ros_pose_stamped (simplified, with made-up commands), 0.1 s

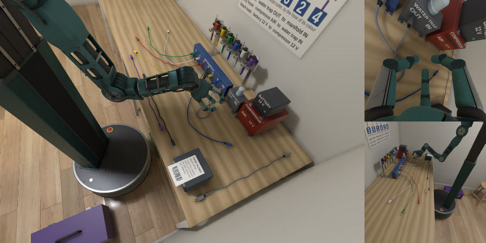R 604 75 857, 76 -2 -65, 32 -85 41, 30, tips 0 -24 152, 20 12 153, -20 12 152. Base. Camera 441 -419 1432, 3 55 -84, 99 9 9
pose: {position: {x: 0.6042, y: 0.0745, z: 0.8572}, orientation: {x: 0.875, y: 0.241, z: 0.401, w: 0.123}}
gripper: {position: 0.0304}
thumb: {thumb_x: 0.0000, thumb_y: -0.0237, thumb_z: 0.1523}
index: {index_x: 0.0203, index_y: 0.0117, index_z: 0.1525}
middle: {middle_x: -0.0202, middle_y: 0.0117, middle_z: 0.1524}
base: {forward: 0.0000, left: 0.0000, turn_left: 0.000}

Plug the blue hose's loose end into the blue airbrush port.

pose: {position: {x: 0.6229, y: 0.0169, z: 0.8527}, orientation: {x: 0.886, y: 0.190, z: 0.398, w: 0.141}}
gripper: {position: 0.0311}
thumb: {thumb_x: 0.0000, thumb_y: -0.0235, thumb_z: 0.1524}
index: {index_x: 0.0200, index_y: 0.0120, index_z: 0.1525}
middle: {middle_x: -0.0207, middle_y: 0.0116, middle_z: 0.1525}
base: {forward: 0.0001, left: 0.0000, turn_left: 0.000}
